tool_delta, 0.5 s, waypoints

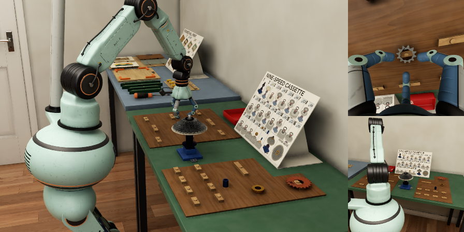R 28 670 1892, -1 100 0, 45 1 90, 52, tips 0 -34 135, 29 17 135, -29 17 135. Base. Camera 718, 0 33 94, 100 1 0

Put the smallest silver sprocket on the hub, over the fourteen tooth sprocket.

R501501535500500500499t500500500i500500500m500500500
